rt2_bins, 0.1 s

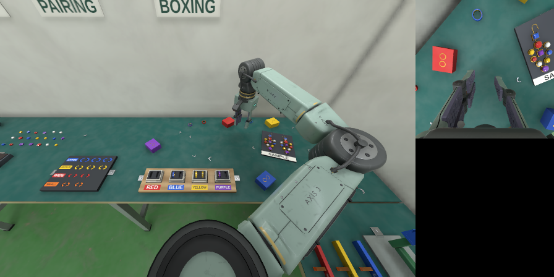R 766 -168 86, 5 -6 -100, -69 -73 1, 37. Base. Head 0 45. Camera 237 0 506, 71 0 -71, 0 -100 0

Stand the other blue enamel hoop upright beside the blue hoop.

0 146 115 127 126 127 143 176 128 128 128 128 128
